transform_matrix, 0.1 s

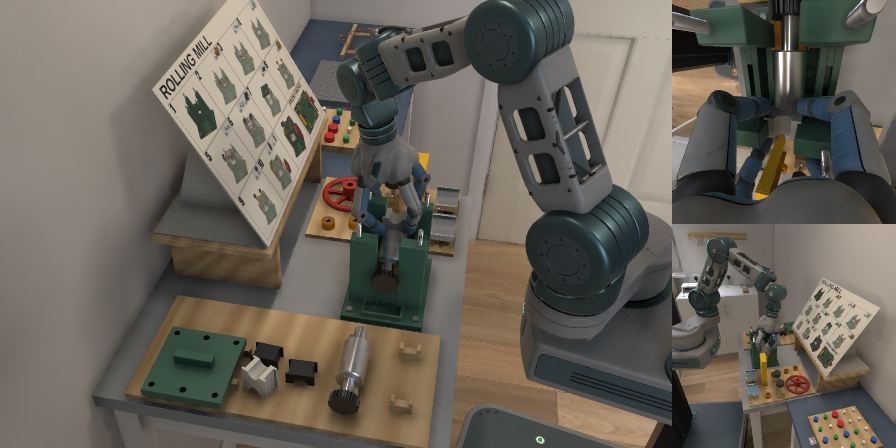R 419 -14 109, -22 -4 -98, 81 -56 -16, 51, tips 0 -35 157, 35 0 157, 0 35 157, -35 0 157. Base. Camera 156 875 849, 30 -71 -63, -92 -39 0
matrix: 0.541 0.812 -0.218 0.419 0.827 -0.561 -0.038 -0.014 -0.153 -0.160 -0.975 0.109; gripper: 0.051; thumb: 0.000 -0.035 0.157; index: 0.035 0.000 0.157; middle: 0.000 0.035 0.157; ring: -0.035 0.000 0.157
base: 0.000 0.000 0.000

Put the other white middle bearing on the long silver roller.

matrix: 0.541 0.812 -0.218 0.419 0.827 -0.561 -0.038 -0.014 -0.153 -0.160 -0.975 0.118; gripper: 0.053; ring: -0.036 0.000 0.157
